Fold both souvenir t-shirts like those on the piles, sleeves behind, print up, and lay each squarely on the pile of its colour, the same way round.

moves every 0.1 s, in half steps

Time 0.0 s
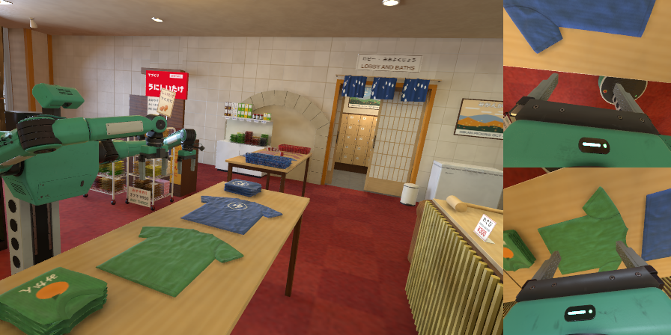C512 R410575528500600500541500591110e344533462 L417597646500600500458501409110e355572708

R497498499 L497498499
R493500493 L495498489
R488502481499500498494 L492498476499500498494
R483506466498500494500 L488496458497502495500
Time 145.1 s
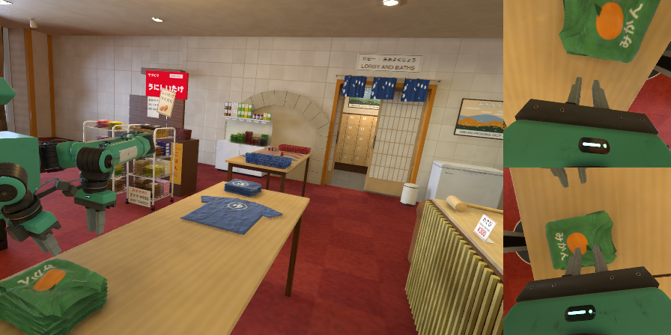C512 R387599414514591538594500467023e300567347 L398599446500600500406500533021e393545537

B500538502
B501543502
B501547502
B500551502
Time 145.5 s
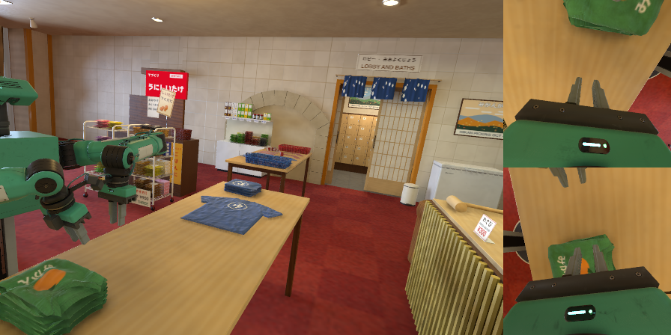C512 R396599432513591538594500467023e308567364 L407599464500600500405500533021e400545554

B500555503
B500559503
B500562503
B500565503
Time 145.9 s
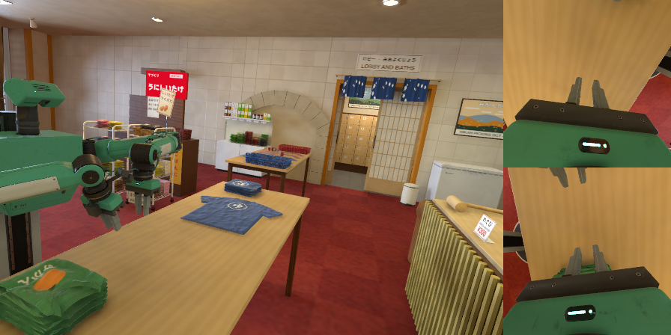C512 R407599457513591538595500468023e320567387 L417599489500600500405500532021e410545578

B500567503
B500569502
B500571503
B500574503
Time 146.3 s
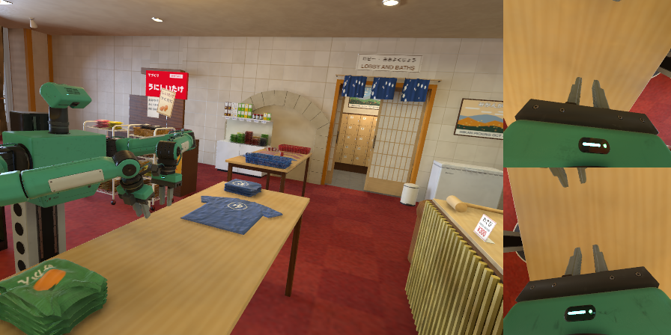C512 R419599486513591539595500469023e333567415 L430599518500600500405500531021e422545607

B500574503
B501575503
B501575504
B500575503
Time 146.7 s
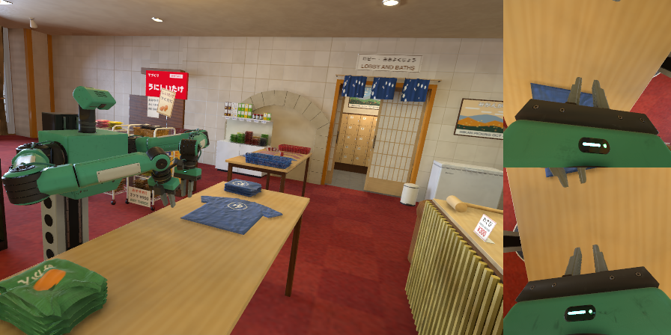C512 R433599518512591539595500470023e347567445 L443600550500600500405500530021e434545638

B500574503
B500573503
B500572504
B500571503
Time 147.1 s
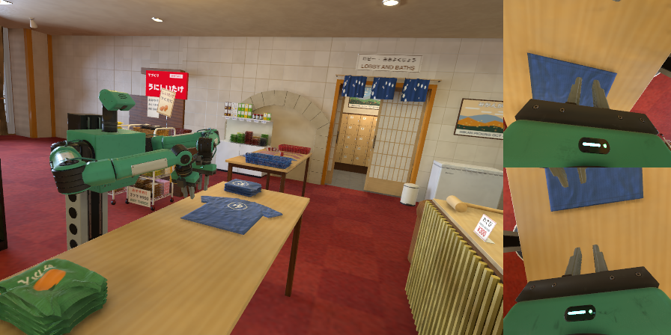C512 R446599548512591539596500471023e361567475 L456599581500600500404500529021e446545669

B500569503
B500567503
B500563503
B501560502
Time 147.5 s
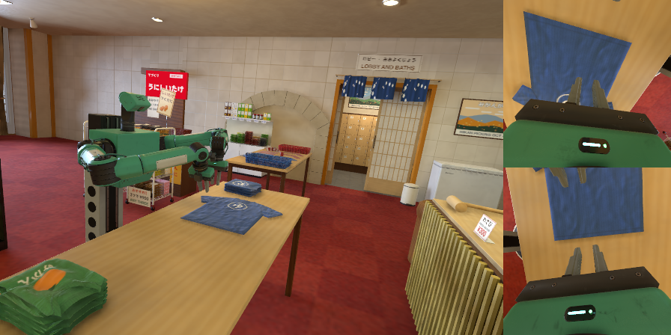C512 R457599576512592539596500472023e373567503 L467599609500600500404500528021e456545697

B501557502
B500554502
B500550503
B500546502
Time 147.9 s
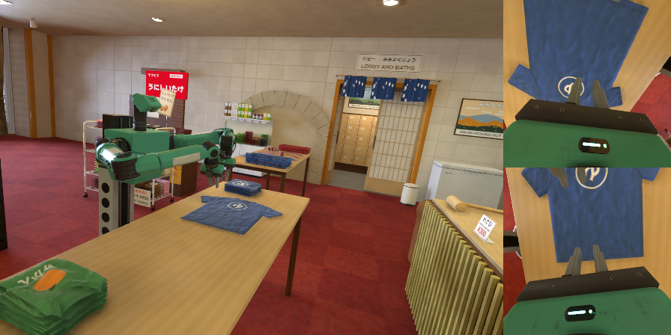C512 R466599598511592539596500472023e383567525 L476599631500600500404500528021e465545720

B500541502
B500536502
B500531501
B500526501
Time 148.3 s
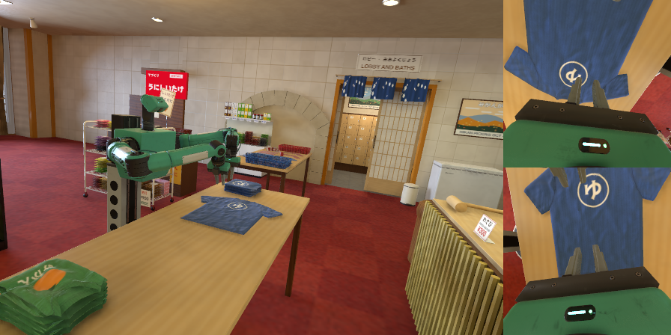C512 R472599613511592539596500473023e389567540 L481600645500600500404500527021e470545736

B500522501
B500516501
B500511500
B500505500
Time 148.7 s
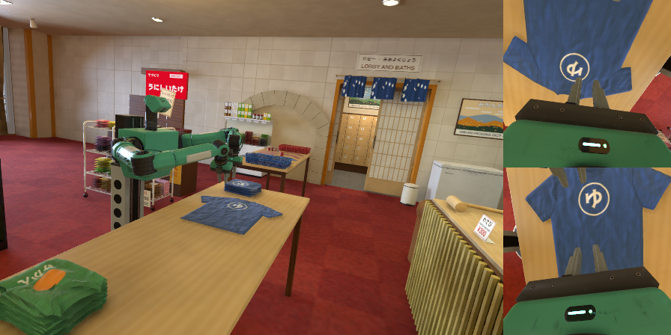C512 R474599619511592539596500473023e392567547 L483599652500600500404500527021e473545743

hold
hold
R490502492498500501500 L496502509
R483506487494502502503 L496506524500502500504
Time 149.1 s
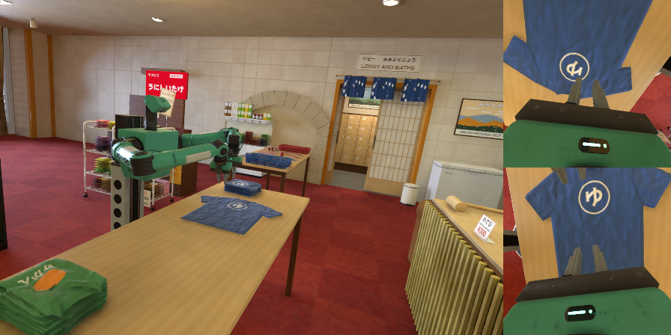C512 R473600617511592538596500473023e392567547 L483600653500600500404500527021e473545744

R472512482492502503500 L495512541
R465518475490502504500 L493518549500504500504
R460526466488504503500 L493524556500504500500
R455530462486504504506 L493530561500504500503
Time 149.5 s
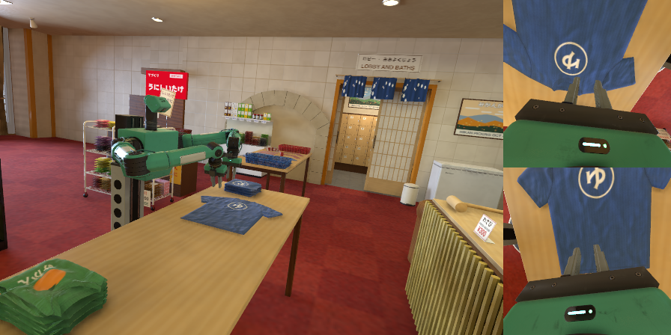C512 R466604611510595530595500470032e386568543 L482605663500600500404500530032e473548754

R455534462484504505500 L495532563500504500500
R457536466484504505503 L495534560500504500503
R461538468485504507500 L497538556500504500500
R464540469485504507500 L499540555500504500503
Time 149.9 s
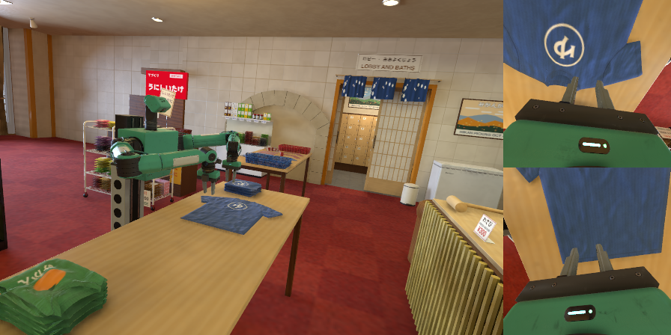C512 R457613603506598519594500467035e379569539 L481613676500600500406500533038e472553766

R466542472484504505500 L501542551500504500500
R467542474484504505500 L502542548500504500500
R468544475487502506500 L502544544502504499500e491520534
R472548478489502505503 L502548541e491516527
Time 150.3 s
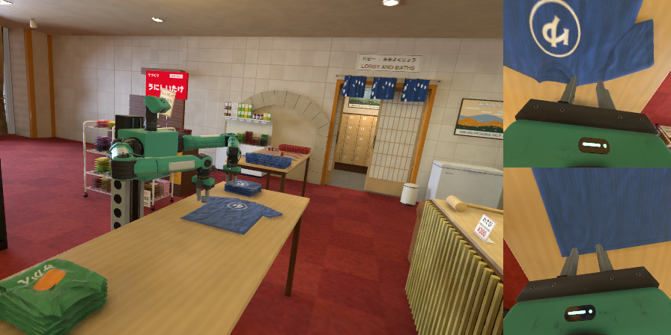C512 R451623598503600509594500465035e375571537 L482623686501600500406501535038e470558776

R474552478490502504500e487516494 L505550537
R476552480492500503500e487508494 L506550536
R478552483492498503500e491514496 L504552533
R483546487492500503500 L504548528
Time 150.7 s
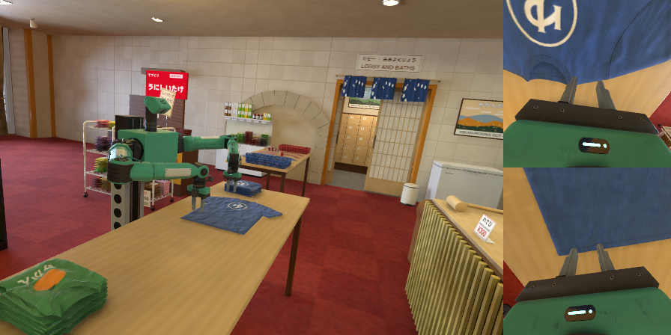C512 R446634593501600502594500465038e372574536 L483634693501600500406500535038e468562782

R489534493494500502500 L503534517
R492524495 L500524512
R493512497498500501500 L500512507
hold
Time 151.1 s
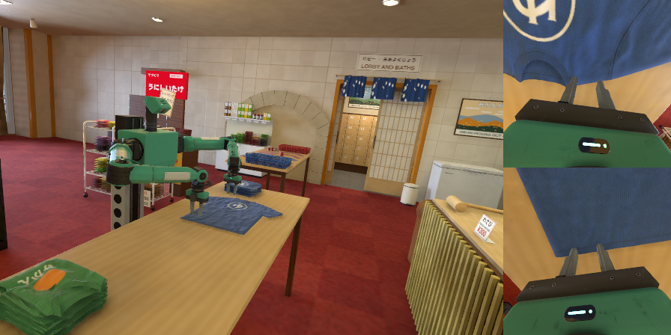C512 R445639592500600500594500465038e372577536 L484639695501600500406500535038e467565784

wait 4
R499496503
hold
hold
hold
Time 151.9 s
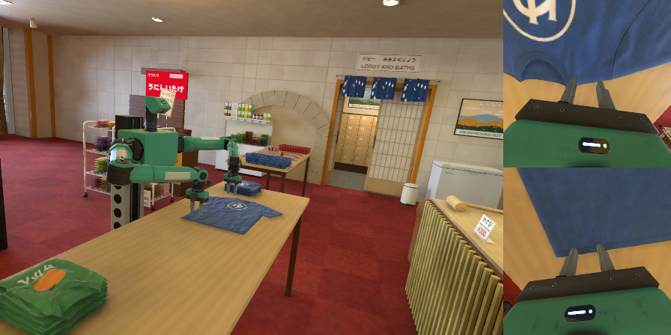C512 R445639593500600500594500465038e372576536 L484639695501600500406500535038e467565784

R496508498 L497508502
R497518495 L495520503
R497522495 L495524503
R496518498 L498520504
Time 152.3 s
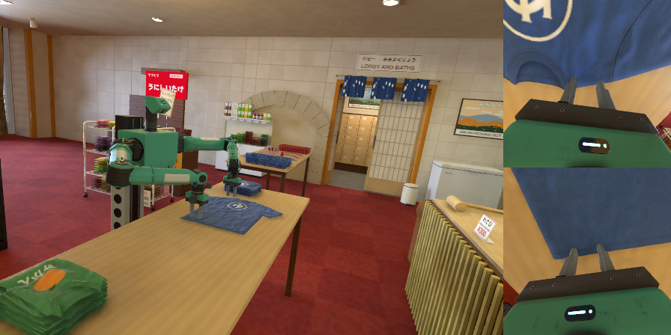C512 R445643592500600500594500465038e371578536 L483643696501600500406500535038e467567784

R497514499 L498516504
R498512501 L498514501
R498512501 L497512499
R498510501 L497510499
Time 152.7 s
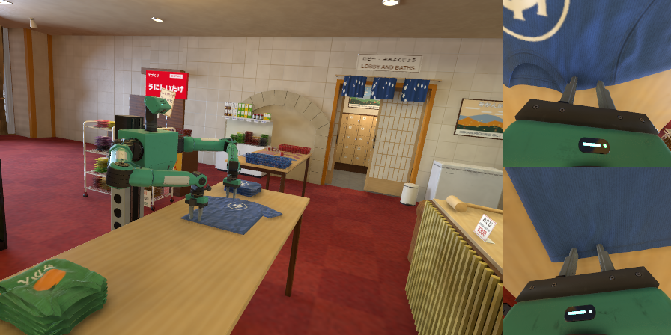C512 R445646592500600500594500465038e371579536 L483646696501600500406500535038e467569784

R498508501 L498508501
R498506501 L498506501
R498504501
hold
hold
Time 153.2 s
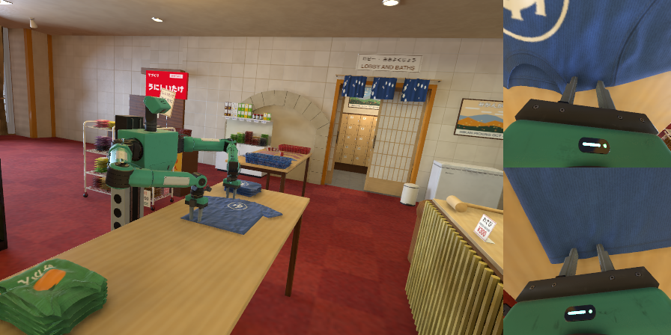C512 R445646592500600500594500465038e371580536 L483647696501600500406501535038e467569784

R500504500500500500492 L500504500501500502492
R500504500500500500490 L501504502501500502490
R502504499500500500490 L501504502500500500495
R502502499500500500490 L501504502500500500490
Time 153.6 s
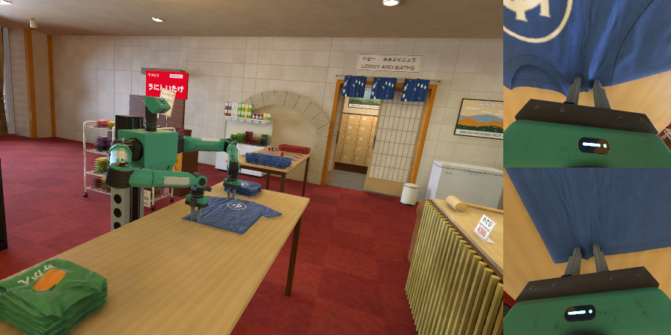C512 R445646592500600500594500465024e372580536 L483647696500600500406500535025e467570784

L503504501
R502504499500500500494 L503504501500500500495
L503504501
R502502499500500500495 L501504502500500500495
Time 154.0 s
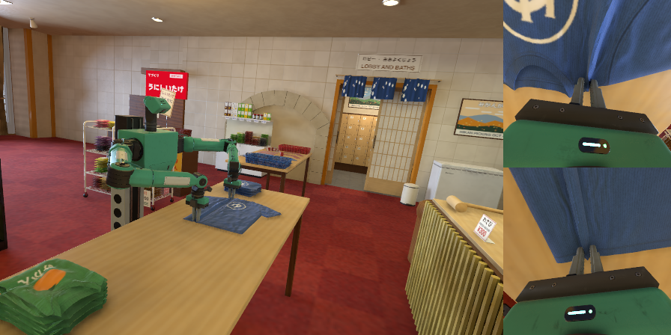C512 R445646591500600500594500465012e372580536 L484647696500600500406500535013e468570784

L502504499
R502504499500500500495 L502504499501500502495
R502504499 L503504501
R502504499 L503504501
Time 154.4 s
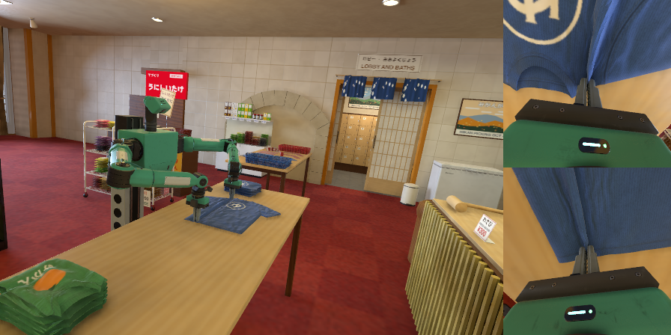C512 R446646591500600500594500465003e372580536 L485647695500600500407500536004e468570783

hold
hold
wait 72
R501494497 L503496501
R504484495 L506484501
